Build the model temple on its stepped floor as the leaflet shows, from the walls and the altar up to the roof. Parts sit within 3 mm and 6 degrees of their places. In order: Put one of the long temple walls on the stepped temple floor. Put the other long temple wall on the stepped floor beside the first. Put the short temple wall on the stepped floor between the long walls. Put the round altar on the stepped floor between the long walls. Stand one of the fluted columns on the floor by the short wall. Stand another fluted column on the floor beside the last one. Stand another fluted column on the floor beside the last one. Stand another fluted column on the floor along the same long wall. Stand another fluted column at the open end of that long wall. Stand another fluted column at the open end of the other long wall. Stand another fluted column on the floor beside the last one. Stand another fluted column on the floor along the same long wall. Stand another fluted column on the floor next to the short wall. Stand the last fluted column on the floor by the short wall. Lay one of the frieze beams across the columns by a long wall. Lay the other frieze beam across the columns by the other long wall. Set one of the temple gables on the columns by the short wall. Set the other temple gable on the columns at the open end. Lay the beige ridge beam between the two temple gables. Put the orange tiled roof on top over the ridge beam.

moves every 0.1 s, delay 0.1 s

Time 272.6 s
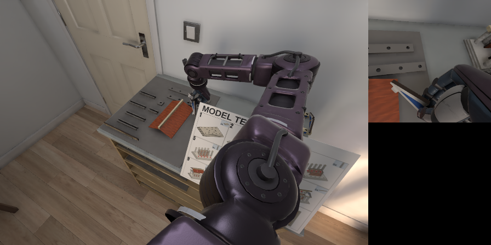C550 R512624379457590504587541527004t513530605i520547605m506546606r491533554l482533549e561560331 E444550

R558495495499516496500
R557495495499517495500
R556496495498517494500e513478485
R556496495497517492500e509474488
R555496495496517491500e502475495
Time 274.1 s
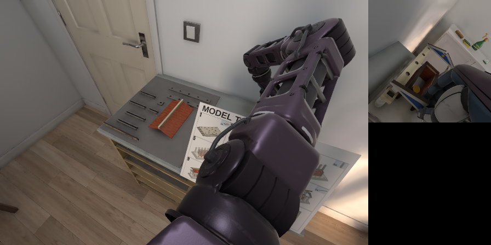C550 R584621376500600500588500453004t513530605i520547605m506546606r491533554l482533549e564543327 E444550

hold
R499500499
hold
R499501499499498501500
R499503500498494501500e496500503
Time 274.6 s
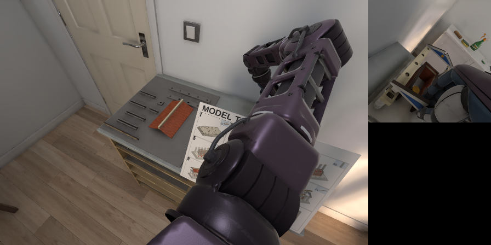C550 R584621376500600500588500453004t513530605i520547605m506546606r491533554l482533549e563544328 E444550

R499505500497493501500
R499503500498495501500
R499501499e496500504
R500500499e495498503
R499502499e496501503
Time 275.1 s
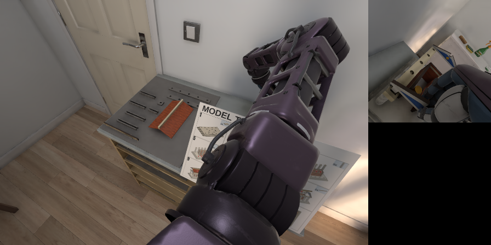C550 R584624376499600496592500460004t513530605i520547605m506546606r491533554l482533549e562544329 E444550

R499503499e497503503
R499503499
hold
hold
hold
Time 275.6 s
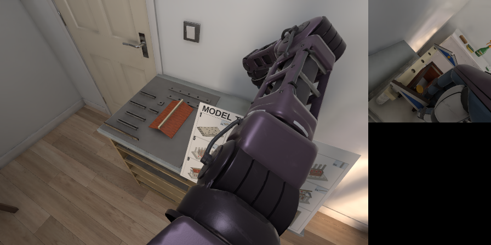C550 R584625376498600497592500460004t513530605i520547605m506546606r491533554l482533549e560543330 E444550

hold
hold
R498499499
hold
hold
hold
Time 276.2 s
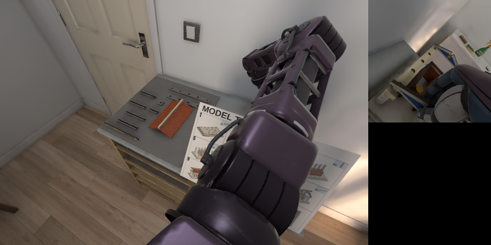C550 R584625376499600497592500460004t513530605i520547605m506546606r491533554l482533549e560543330 E444550

R499500500500500499500
R498501500
R498502499499500499500e495504505
R499503499t500502500m500498499e494503505
R499502499t500501500m500499500
Rt500499500i500501500m500501500
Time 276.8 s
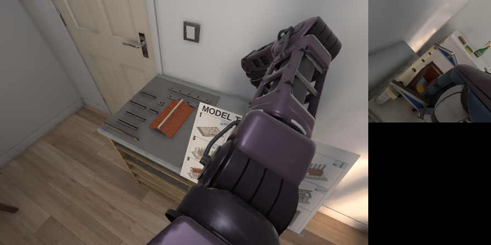C550 R584626377500600496592498460004t513530605i520547605m506546606r491533554l482533549e559544331 E444550

Rt500497500i500504500m500504500
Rt500495500i500506500m500506500
Rt500495500i500506500m500508500r500500501l500500501
hold
Rm500503499r500500501
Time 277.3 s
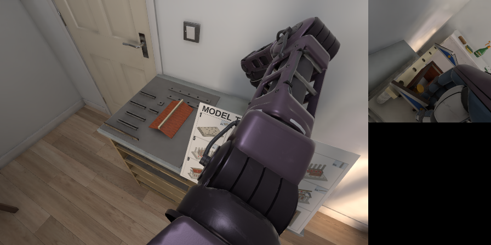C550 R584626377500600496592498460014t513525605i520552605m506552606r491533554l482533549e559544331 E444550

Rr500500501
Rt500500499
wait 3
R499496499
R499491499e497495501
R499486499e494489501
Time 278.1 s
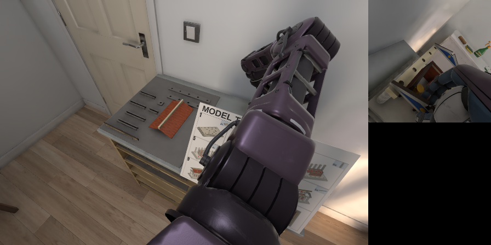C550 R584626376500600496592498460018t513524604i520554605m506555605r491533555l482533550e559544331 E444550

R499482499500499499500e493485500
R495481499500494500500e495482498
R491484500500488500500
R487488501501483500500
R485493502501481501500
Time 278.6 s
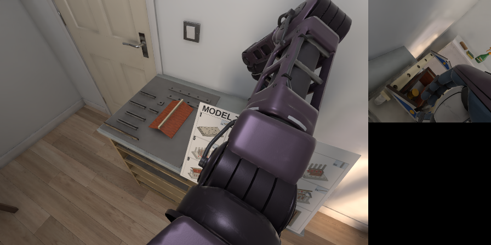C550 R582617377500600496595498468018t513524604i520554605m506555605r491533555l482533550e556534330 E444550

R483495503501480501500
R483497503500481501500
R482498503500481500500
R481499503501481500500
R481499504501480501500
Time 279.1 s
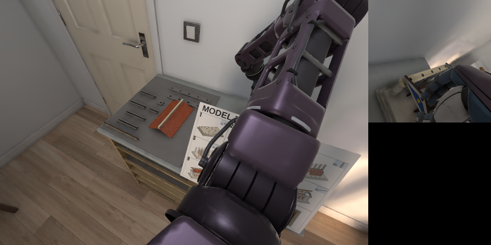C550 R574615379501600497600499502018t513524604i520554605m506555605r491533555l482533550e555527328 E444550

R481499504501480501500
R480499504501481501500
R480499504500481500500
R480500504500481500500
R481501504500481501500
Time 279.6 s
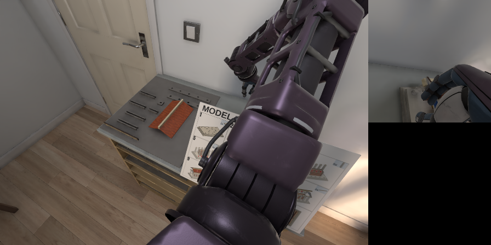C550 R565615381501600498593500536018t513524604i520554605m506555605r491533555l482533550e554523326 E444550

R481500504501481501500
R481500504501480501500
R480500504501480500500
R480500504500481500500
R481500504500481500500
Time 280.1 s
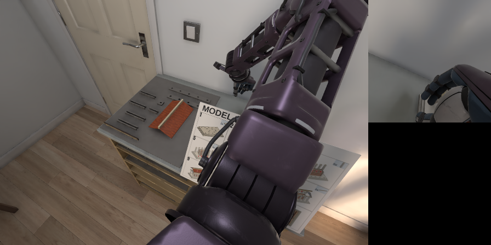C550 R555616384501600499575500566018t513524604i520554605m506555605r491533555l482533550e554522325 E444550

R481501503501481501500e499499500
R479500503501482501500
R479499503500484501500
R486499502500490500500
R494500501
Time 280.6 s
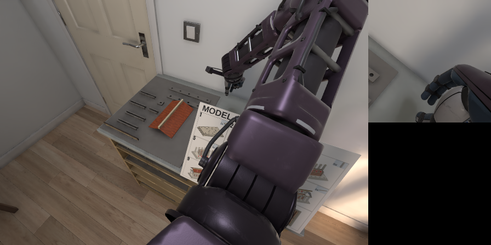C550 R545616386500600500550500587018t513524604i520554605m506555605r491533555l482533550e554521325 E444550

hold
hold
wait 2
R501501499
R502503500500502501500e508508500
R503506500500504502500e513514500
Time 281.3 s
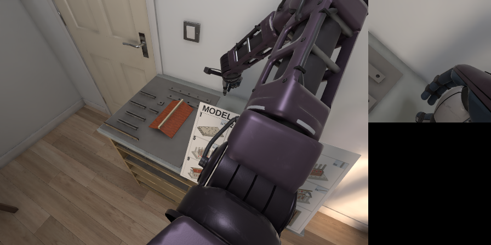C550 R544616386500600500547500588018t513524604i520554605m506555605r491533555l482533550e554522325 E444550

R503510500499506503500e516519500
R502514500498506503500e516524501
R497518500496506504500e516530502
R491521499495506504500e514534503
R484522498494505505500e510538505
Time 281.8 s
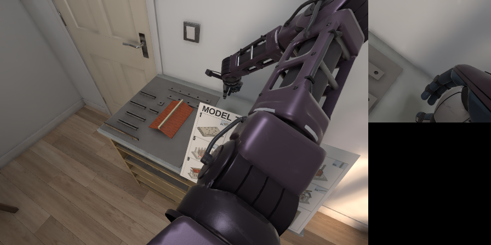C550 R545622387495600497555505583018t513524604i520554605m506555605r491533555l482533550e562532325 E444550

R476522498493503505500e504537507
R467520499491501505500e497536510
R460516499491499505500e492535512
R453510500491497505500e487532514
R451504500492495504500e482526515
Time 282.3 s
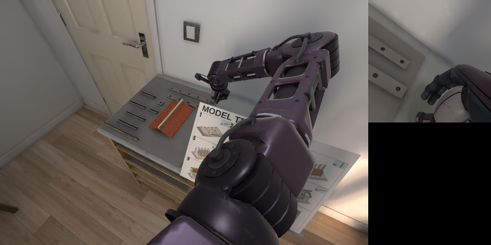C550 R531633386485598483557522579018t513524604i520554605m506555605r491533555l482533550e563550329 E444550

R452498500493494503500
R456494500494494503500
R460490500496494502500
R467489500497494502500
R475490500498495501500
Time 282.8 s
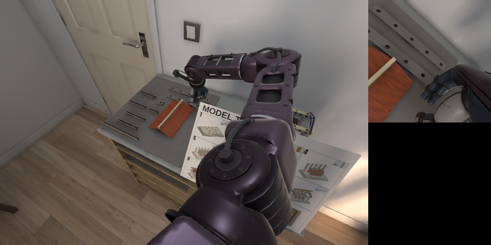C550 R508632386482594470548535581018t513524604i520554605m506555605r491533555l482533550e553560336 E444550

R484492499498497501500
R492495499e495498503
hold
hold
hold
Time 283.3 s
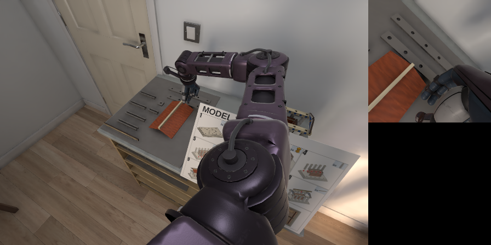C550 R501629386482593467543538582018t513524604i520554605m506555605r491533555l482533550e549562338 E444550

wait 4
R500500499
hold
hold
hold
R486502495
R471505491499499501500
R456506489497498502500
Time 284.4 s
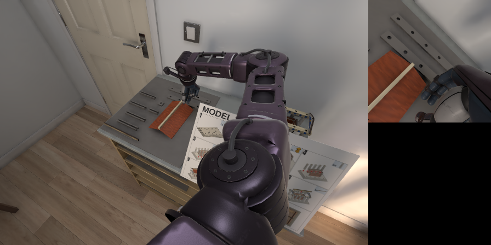C550 R499630386482593467543538582018t513524604i520554605m506555605r491533555l482533550e548563338 E444550

R447506487497498502500
R442507486499497501500
R442508485501497500500e457508509
R444508484504498498500e453501508
R444509483507499497500e452496505
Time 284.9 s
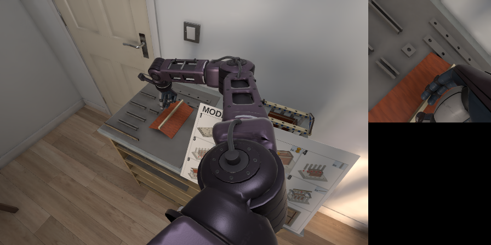C550 R474634379482591463539541582018t513524604i520554605m506555605r491533555l482533550e531569343 E444550

R444511480510500496500e447496502
R444512479511500495500e441495498
R445512478513501494500e436494492
R446511478514502493500e431494484
R450511478515503493500e429497477
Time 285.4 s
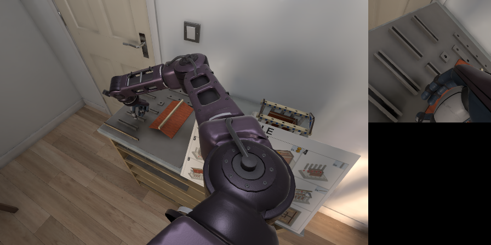C550 R445640370490597479542524588018t513524604i520554605m506555605r491533555l482533550e502567343 E444550

R456512480514504493500e434502470
R468514486511503495500e450507471
R480514491507501497500e467510477
R492510495
hold
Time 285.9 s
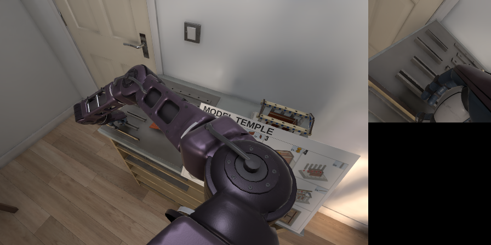C550 R426647364500600499547501588018t513524604i520554605m506555605r491533555l482533550e473569330 E444550

R501500499
hold
hold
R500505499
R501510499t500502500i500498500m500498500
